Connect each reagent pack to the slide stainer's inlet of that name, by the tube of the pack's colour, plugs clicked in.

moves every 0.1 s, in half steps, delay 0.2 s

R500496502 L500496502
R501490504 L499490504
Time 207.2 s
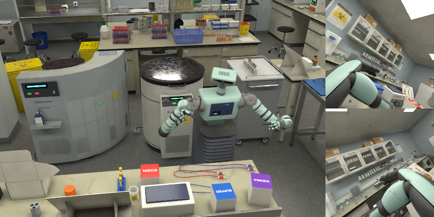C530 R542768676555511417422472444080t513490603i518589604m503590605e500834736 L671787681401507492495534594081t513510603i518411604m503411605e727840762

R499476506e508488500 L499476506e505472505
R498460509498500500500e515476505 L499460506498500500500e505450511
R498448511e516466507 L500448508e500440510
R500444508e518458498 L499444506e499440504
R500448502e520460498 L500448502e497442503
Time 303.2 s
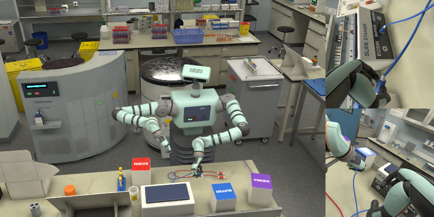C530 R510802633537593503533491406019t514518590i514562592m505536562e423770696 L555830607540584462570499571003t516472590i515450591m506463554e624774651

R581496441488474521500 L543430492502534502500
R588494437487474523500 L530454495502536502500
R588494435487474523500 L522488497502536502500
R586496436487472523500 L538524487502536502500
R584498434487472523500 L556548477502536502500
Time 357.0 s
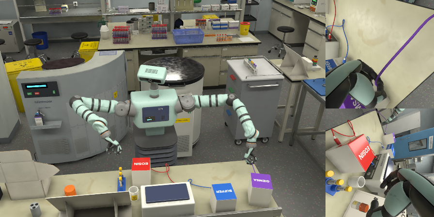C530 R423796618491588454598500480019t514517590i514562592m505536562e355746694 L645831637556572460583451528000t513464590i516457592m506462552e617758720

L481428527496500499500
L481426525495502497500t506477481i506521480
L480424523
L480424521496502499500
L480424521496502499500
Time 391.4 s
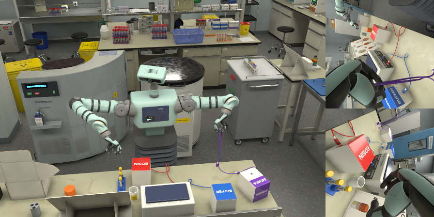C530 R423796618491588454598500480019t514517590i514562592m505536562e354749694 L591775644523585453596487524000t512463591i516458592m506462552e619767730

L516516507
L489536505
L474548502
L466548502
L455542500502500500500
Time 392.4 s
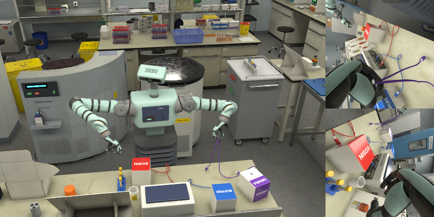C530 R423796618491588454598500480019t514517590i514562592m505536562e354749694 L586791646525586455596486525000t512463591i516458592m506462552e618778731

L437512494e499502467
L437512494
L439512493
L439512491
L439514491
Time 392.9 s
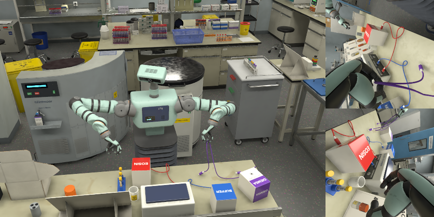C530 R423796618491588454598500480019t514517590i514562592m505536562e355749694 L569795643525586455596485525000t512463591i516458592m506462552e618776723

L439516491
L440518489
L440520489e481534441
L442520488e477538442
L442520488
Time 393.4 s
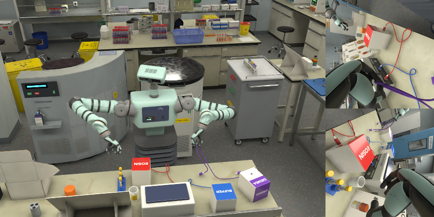C530 R423796618491588454598500480019t514517590i514562592m505536562e355748694 L552800640525586455596485525000t512463591i516458592m506462552e616779709

L443522490
L443524490
L446526489
L448530489
L453536490
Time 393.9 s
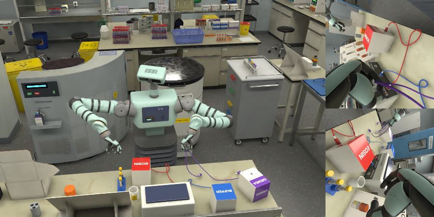C530 R423796618491588454598500480019t514517590i514562592m505536562e355748694 L536807636525586455596485525000t512463591i516458592m506462552e608788693

L457542491e462548476
L461546492498500500500e464552485
L464548494e467548491
L466550493e468546493
L470546494e470542496
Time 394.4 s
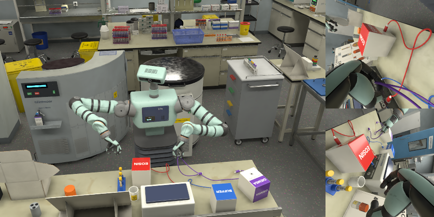C530 R423796618491588454598500480019t514517590i514562592m505536562e355748694 L523819632525586455596486525000t512463591i516458592m506462552e598799685

L483526498
L494506501
hold
hold
hold
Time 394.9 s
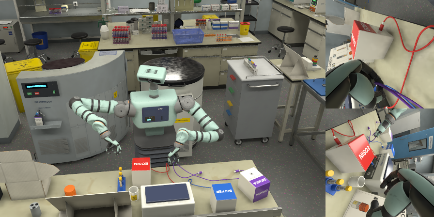C530 R423796618491588454598500480019t514517590i514562592m505536562e355748694 L517828631525586454596486525000t512463591i516458592m506462552e592807684

hold
L502496502t508478482
Lt509482487i504515486
L502498502i503511492
L502498502
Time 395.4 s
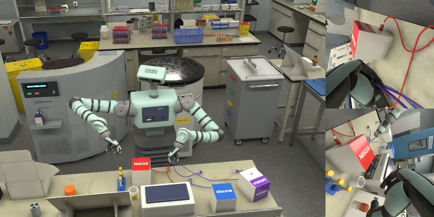C530 R423796618491588454598500480019t514517590i514562592m505536562e355748694 L517828631525586454596486525000t510457586i518466585m506462552e592807684

Li503512489
hold
hold
hold
L487518499
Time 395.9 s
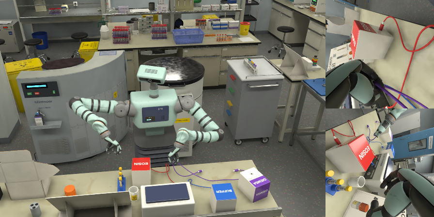C530 R423796618491588454598500480019t514517590i514562592m505536562e355748694 L517828631525586454596486525000t510456587i518467587m506462552e592807684

L472538496
L472540494
L479532497
L490516500
L497502503
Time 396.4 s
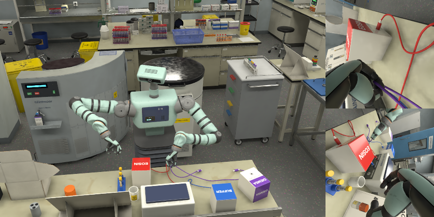C530 R423796618491588454598500480019t514517590i514562592m505536562e355748694 L513835629525586455596486525000t510456587i518467587m506462552e588812683

hold
hold
hold
hold
L498508498
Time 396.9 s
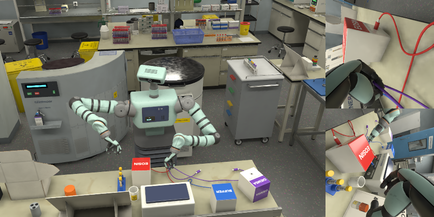C530 R423796618491588454598500480019t514517590i514562592m505536562e355748694 L511837629525586454596486525000t510456587i518467587m506462552e586813684

L495520495t506494496i501502496m500500502
L493526495t503514504i497481505m500501506
L491526496t502531505i496470505m500501508
L491524496t502531504i495466504m499501507
L493518497t502529501i496473500m499500506
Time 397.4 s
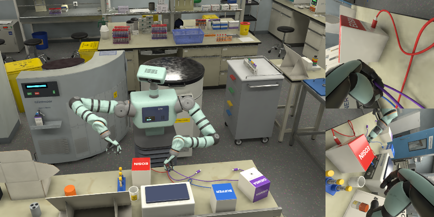C530 R423796618491588454598500480019t514517590i514562592m505536562e355748694 L510842628525586454596486525000t510458587i517463587m506463555e585815684

L500508500t502514499i499487499m500500503
L509500502t501505499i500498500m500500501
L511496504t500499500
L511496504t500498500
L511496504i500501500
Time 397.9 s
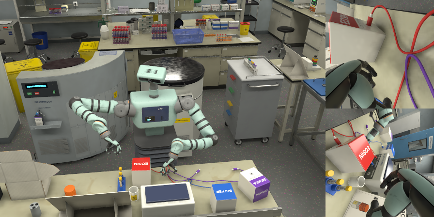C530 R422796618491588454598500480019t514517590i514562592m505536562e355748694 L509846627525586454596486525035t513493591i513428591m505463563e583817685

L511494504i500501500
L517486504
L524474505
L524464505e519482502
L522458505e516480498
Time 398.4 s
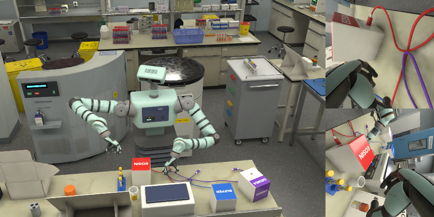C530 R423796618491588454598500480019t514517590i514562592m505536562e355748694 L512845627525586454596486525032t513491591i513430591m505464563e586816686

L517454504
L511452504
L509454502
L509460502
L507476503
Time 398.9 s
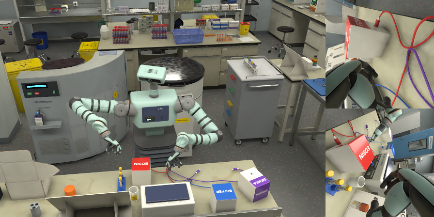C530 R423796618491588454598500480019t514517590i514562592m505536562e355748694 L517834628524585454596486525032t513491591i513430592m505464563e591809685

hold
hold
hold
L512484499498484500500t500495499i500505500
L522470499498470502500
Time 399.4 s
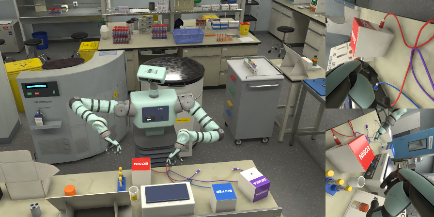C530 R423796618491588454598500480019t514517590i514562592m505536562e355748694 L518829628525586454596486525032t513491591i513430592m505464563e592806684

L526466498498464502500i500505500
L528464498498464500500t501495500i501505500
L526464498498464500500
L526464498496464501500
L526466496496462501500t500498499i501505498m500500499e497480484
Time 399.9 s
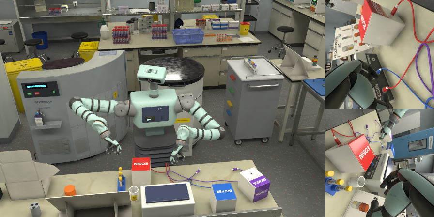C530 R423796618491588454598500480019t514517590i514562592m505536562e355748694 L524821628536585462585488551022t513485590i514437592m505464563e593802682

L526464496498462500500t500502500i499500500e494478481
L524464497498464500500t500501500i500502500e495470479
L523466495498464500500t500500501i499498501
L518478496498464500500t500499500m500500501
L510496500498464500500i500498500
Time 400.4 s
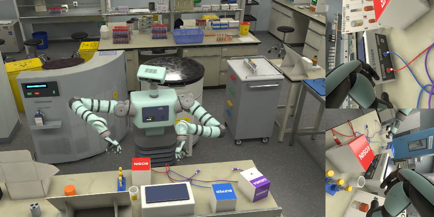C530 R423796618491588454598500480019t514517590i514562592m505536562e355748694 L531812626546585474562490578019t514484590i514440591m505464562e593795677

L512512508496464499500
L516524515496464499500
L520528518498464500500
L521530520498464500500
L521530520498464498500e499470488
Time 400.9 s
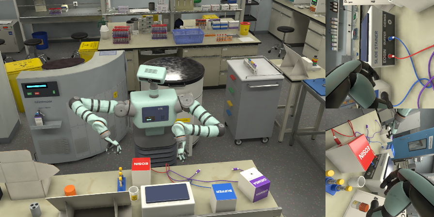C530 R423796618491588454598500480019t514517590i514562592m505536562e355748694 L536815628552585489532492595019t514483590i514438591m505464563e591789673

L521528520498464498500e498446482
L521528520498462500500e496436480
L522526518498462500500e489438480
L522526518498464500500e485450481
L523528520498464500500e482456482
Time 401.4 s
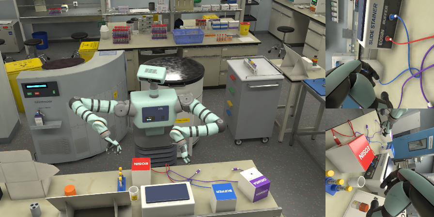C530 R423796618491588454598500480019t514517590i514562592m505536562e355748694 L541824633554584506497495600019t514483590i514438591m505464563e591779669

L523528520498462498500e482458482
L523526520500462498500e473464481
L523526520500464498500e478470484
L525526519498464498500e479474486
L523526520498464498500e481482488
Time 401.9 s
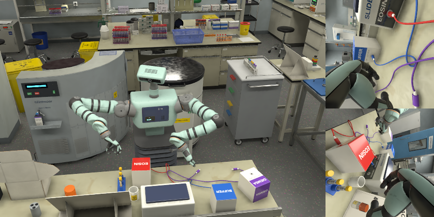C530 R423796618491588454598500480019t514517590i514562592m505536562e355748694 L548832639550583523463497593019t514483590i514438591m505464563e585766664

L522526518500464498500
L524528517500464498500
L525528519500466498500e490496494
L525528521500472500500e491498496
L523526520500482500500e502510502
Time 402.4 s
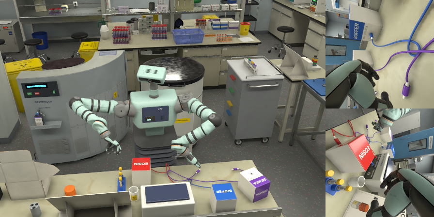C530 R423796618491588454598500480019t514517590i514562592m505536562e355748694 L554841644541583538433499574019t514483590i514438591m505464563e581763661

L513516513500492500500
hold
hold
hold
L501520504498496500500t500499500i500501500
L502542508498492500500t501493498i501507498m500500498
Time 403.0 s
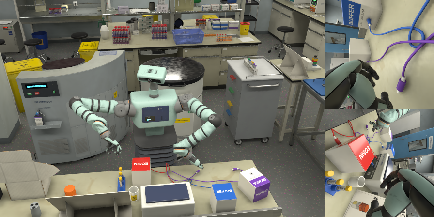C530 R423796618491588454598500480019t514517590i514562592m505536562e355748694 L557846647537583542425500566019t514483590i514438591m505464563e580764661

L502546508500494500500t500498500i500502500m500500499
L503540505500496500500t501493498i501506498m500500498
L503530503t500502501i500498501m500500501
L500520502
L500510502
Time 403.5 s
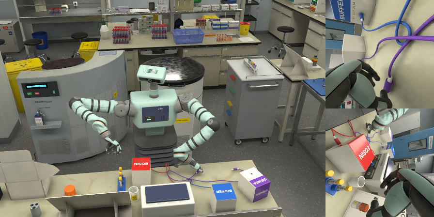C530 R423796618491588454598500480019t514517590i514562592m505536562e355748694 L557855648535583544422500562013t514479590i514443591m505464561e578771660

Le505510503
hold
L501498504
Lt500497500i500503500
L503498503t500495500i500505500
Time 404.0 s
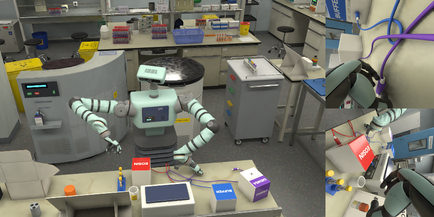C530 R423796618491588454598500480019t514517590i514562592m505536562e355748694 L557858648535583544422500562016t514481590i514441591m505464562e579774660

L503498505
Li500505500
Li500505500
Lt500498500i500505500
Lt501498500i501505500
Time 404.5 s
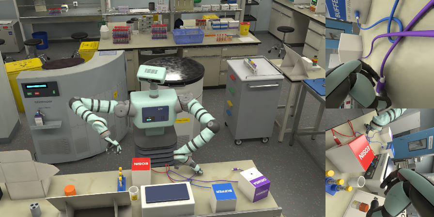C530 R423796618491588454598500480019t514517590i514562592m505536562e355748694 L557858648535583544422500562009t514476590i515445592m505464562e579774660

Li500501500
Lt501493497i502508496m500500499
Lt501484491i503515489m500500497
Lt503479486i505520484
Lt503479487m500500497
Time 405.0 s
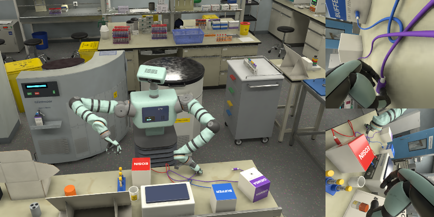C530 R423796618491588454598500480019t514517590i514562592m505536562e355748694 L557858648535583544422500562005t515474591i515450592m505464562e579774660

Lt503478486i504522484m500500497
L500492500t502481489i504519487
L493468497t501485492i503515491m500500497
L487442495500504500500t500490495i502512494
L480444492498516498500m500500498
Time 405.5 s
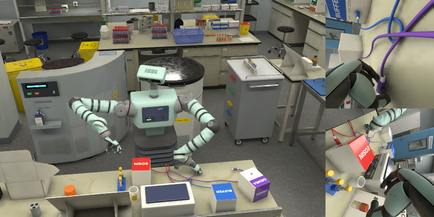C530 R423796618491588454598500480019t514517590i514562592m505536562e355748694 L557858648535583544422500562004t516473591i515450592m505463558e579774660

L475460491498528498500t500487493i502514492m500500498
L475470491498534498500t501486492i503515491m500500498e491488496
L475472491498536498500m500499498e493492497
L474474492498536498500e498496498
L473474490496536499500e496500499
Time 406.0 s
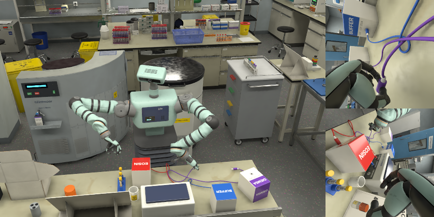C530 R422796618491588454598500480019t514517590i514562592m505536562e355748694 L552846645543583535435502576004t515473590i516450592m505463554e576765659

L473476488496536499500
L473478488496536499500t500490495i502511493
L474480485496536501500
L476482485498536500500
L476482485496536501500t501488494i503512492
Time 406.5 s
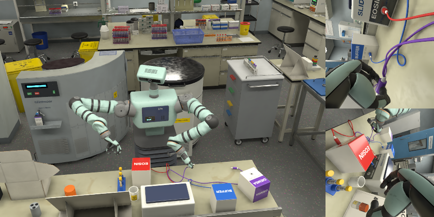C530 R423796618491588454598500480019t514517590i514562592m505536562e355748694 L544840641553583515465505593005t515474590i515451592m505462553e575763658

L476484483496536501500e519518510
L475484481496536501500t501486493i503514491e521520512
L476484483496536501500t502484491i504516489
L475486481496536501500t502482489i504518487
L475486481497536503500t502479488i504519485
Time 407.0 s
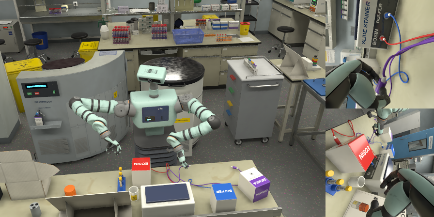C530 R423796618491588454598500480019t514517590i514562592m505536562e355748694 L537836635554584494499508600005t515474590i515451592m505462553e580766661

L477486480497536503500t502478486i505521483
L477488479497536503500
L477488479497536503500
L479488478497536505500t503479487
L479488478497536505500
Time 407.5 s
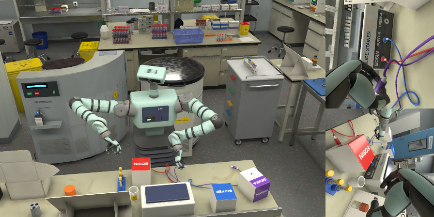C530 R423796618491588454598500480019t514517590i514562592m505536562e355748694 L529832628548584474532511594004t514473590i516451592m505462553e584766663

L479488478497538503500e513478511
L477488479498538502500
L477490479499536504500
L477492479499536506500
L479492478499536504500
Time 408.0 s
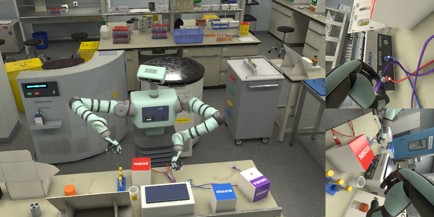C530 R423796618491588454598500480019t514517590i514562592m505536562e355748694 L522830621534584457562514577003t514472590i515451592m505462553e588762666

L476492477499536504500
L476494477499536506500
L477494479499536506500
L475494479501536504500
L475496479501536504500
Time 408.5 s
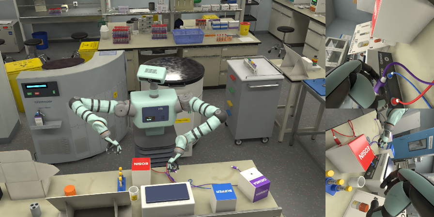C530 R423796618491588454598500480019t514517590i514562592m505536562e355748694 L514828614515584448584517551003t514472590i516451592m505462553e590759668

L472496477499536506500
L470496478501536506500
L466498475501532504500
L443500466500520502500
L423506458
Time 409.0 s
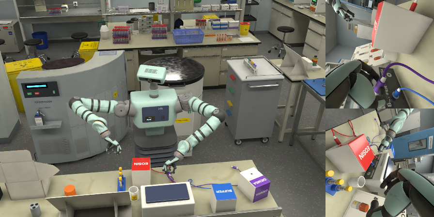C530 R423796618491588454598500480019t514517590i514562592m505536562e355748694 L506828607493584446596520520003t514472589i516451592m505462553e586757665

L419510461
L427510467
L441508474
L455506483
L476502493
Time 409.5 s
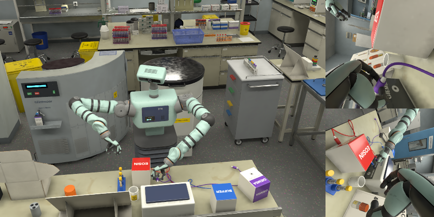C530 R422796618491588454598500480019t514517590i514562592m505536562e355748694 L487831596488584448597520511003t514472589i516451592m505462553e567759655

hold
Lt503483491i504518486m500500499
Lt503487494i503515490m500499498
L500502502t502492497i502511493
L496522499504500501500
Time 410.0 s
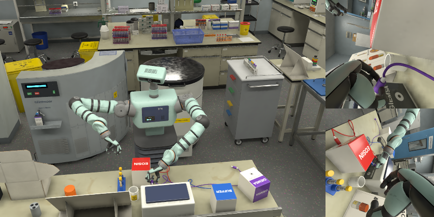C530 R423796618491588454598500480019t514517590i514562592m505536562e355748694 L480832593488584447597521511003t514472589i516451592m505462553e560761653

L491544496509500502500m500500501
L488556494511500502500
L490556492511498502500t502487495i503513492
L492548490509498502500t502485493i503514490
L495538487t503483491i504516488
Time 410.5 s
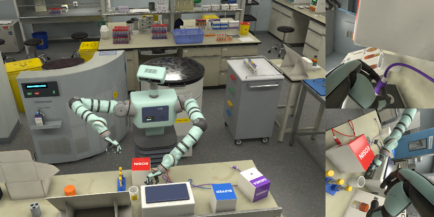C530 R422796618491588454598500480019t514517590i514562592m505536562e355748694 L478841592487587452597521512005t515474590i515451591m505462552e556767652

L498522484502500500500t502481490i504518487
L500510484t503479488i505520485
L502500489t502482491i504517488
Lt501487494i503513491m500500499
Lt500490496i502511493
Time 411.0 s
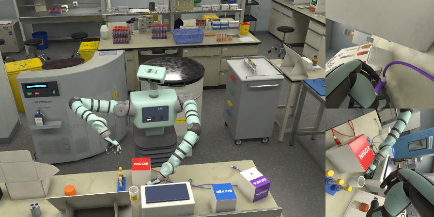C530 R423796618491588454598500480019t514517590i514562592m505536562e355748694 L477851588487589457597521514004t515473590i515451591m505462552e547774651

hold
Lt501490496m500500501
hold
hold
hold
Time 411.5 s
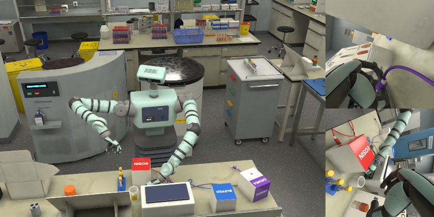C530 R423796618491588454598500480019t514517590i514562592m505536562e355748694 L477851587487589457597521514004t513473590i522452591m505462552e547774651

L511492502t504490496
L516486500
L513488501
Lt505490495i495510493
hold
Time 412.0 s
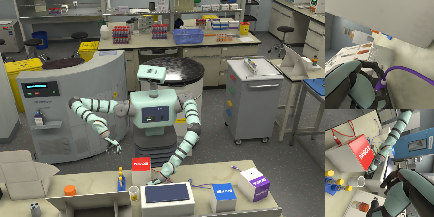C530 R422796618491588454598500480019t514517590i514562592m505536562e355748694 L478850587487589456597521514004t513473590i523453591m505462552e549773651

hold
hold
hold
hold
hold
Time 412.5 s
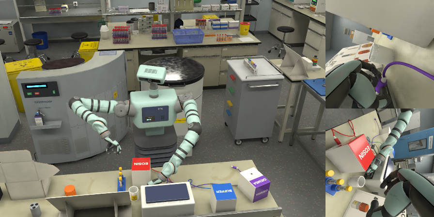C530 R422796618491588454598500480019t514517590i514562592m505536562e355748694 L479849587487589456597521514005t516474590i519452591m505462552e549773651

L496498501
L490498500
L494496499
L500496498
L501496496
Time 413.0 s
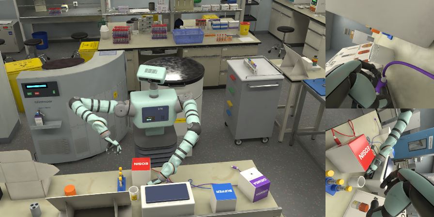C530 R423796618491588454598500480019t514517590i514562592m505536562e355748694 L478849587487589457597521514005t517474590i519452591m505462552e547773651

L501496496
L501496494
L501498494
Lt502488495
L503498497t502486494i500513492
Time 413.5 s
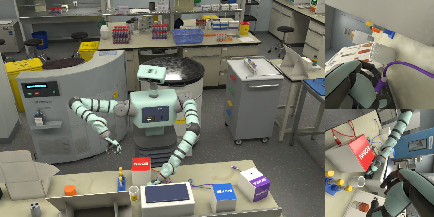C530 R423796618491588454598500480019t514517590i514562592m505536562e355748694 L477849585487589457597521514005t517474590i519452591m505462552e545773651

Lt502483492i500515490
Lt502481491i502517489
Lt502480489i504518487
Lt502478487i505520485
Lt502479488
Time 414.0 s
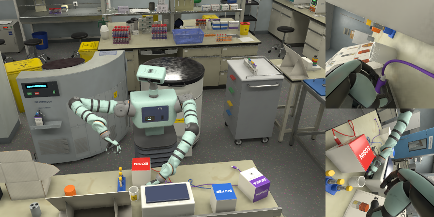C530 R422796618491588454598500480019t514517590i514562592m505536562e355748694 L476849585487589457597521514004t518473590i515451591m505462552e545774651

hold
hold
L511498495498502500500
L514498491498506500500
L516498488498508500500
